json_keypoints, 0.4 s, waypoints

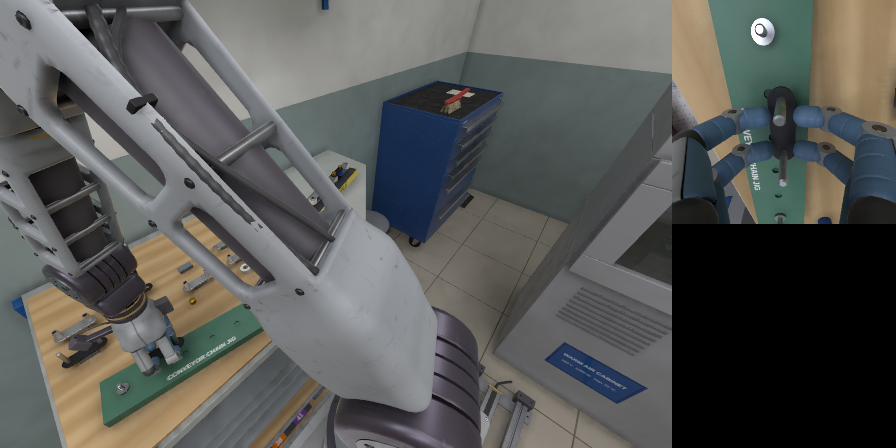R 668 168 56, 0 0 -100, 98 -20 0, 18, tips 18 -18 130, 18 16 130, -18 16 130, -18 -18 131. Base. Camera 242 127 604, 51 -57 -65, -74 -67 0
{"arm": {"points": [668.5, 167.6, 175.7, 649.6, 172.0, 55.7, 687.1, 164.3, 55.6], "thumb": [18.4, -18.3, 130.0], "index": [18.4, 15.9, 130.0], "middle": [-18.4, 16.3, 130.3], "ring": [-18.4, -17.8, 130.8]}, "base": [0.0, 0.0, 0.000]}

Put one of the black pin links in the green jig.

{"arm": {"points": [659.9, 167.9, 167.8, 648.1, 170.8, 47.8, 671.4, 166.1, 47.8], "thumb": [18.4, -12.4, 126.9], "index": [18.4, 5.0, 123.9], "middle": [-18.4, 4.4, 124.3], "ring": [-18.4, -3.7, 123.7]}}
